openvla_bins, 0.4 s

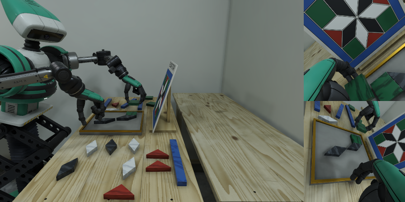R -230 70 734, 0 95 30, 59 -24 77, 48, tips 15 15 124, 24 78 125, 6 79 125, -10 41 66, -21 39 60. L -91 0 1009, 0 96 27, -100 -3 9, 49, tips 15 -15 124, 24 -79 125, 6 -79 125, -10 -43 56, -22 -42 51. Base. Camera 1155, 0 -96 -27

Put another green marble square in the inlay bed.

123 152 62 126 193 145 127 128 128 128 128 128 128 128 128 128 128 128 128 128 128 128 75 143 65 129 121 126 91 128 128 128 128 128 128 128 128 128 128 128 128 128 128 128 128 128 128
